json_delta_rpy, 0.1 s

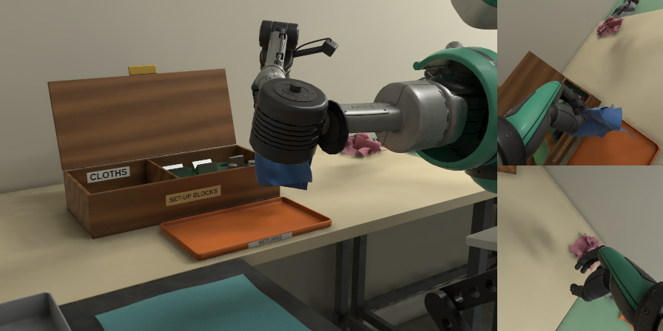R 566 -244 117, -1 -1 -100, 94 35 -1, 31, tips 15 24 125, 24 70 125, 6 70 125, -10 40 66, -21 39 59. L 448 283 192, 0 -1 -100, -90 44 -1, 0, tips 14 -33 124, 24 -48 125, 6 -48 125, -10 -43 56, -22 -42 51. Base. Camera -514 946 434, 82 -50 -27, -52 -85 -1

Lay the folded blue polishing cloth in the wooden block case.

{"left": {"position": {"x": 0.1, "y": 11.2, "z": -0.2}, "rotation": {"roll": 0.0, "pitch": 0.0, "yaw": 1.5}}}
